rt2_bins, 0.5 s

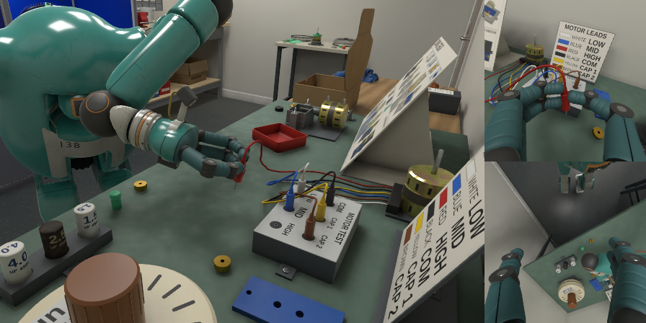R 355 -110 333, 0 0 -100, 0 100 0, 126, tips 0 -75 146, 12 74 147, -12 74 147. L 665 138 110, 71 66 -23, 70 -70 14, 5, tips 0 12 129, 12 -9 129, -12 -11 130. Base. Camera 1033 -115 338, -75 50 -44, 53 84 5

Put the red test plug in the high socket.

0 128 128 128 128 128 128 0 128 128 128 128 128 128 128 128 128 170 140 119 189 138 116 255 128 128 128 128 128 128 128 128 128 128 128 128
